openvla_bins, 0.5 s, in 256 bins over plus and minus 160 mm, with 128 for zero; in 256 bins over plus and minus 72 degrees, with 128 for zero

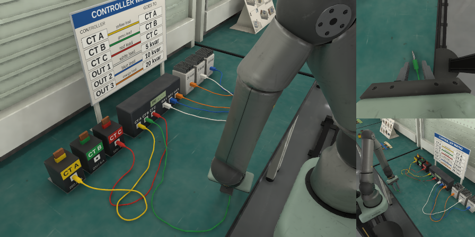R 160 190 806, 22 36 91, 91 25 -32, 33. Base. Camera 684, 0 -78 -62

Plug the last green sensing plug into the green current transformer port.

129 136 136 129 128 128 77 128 128 128
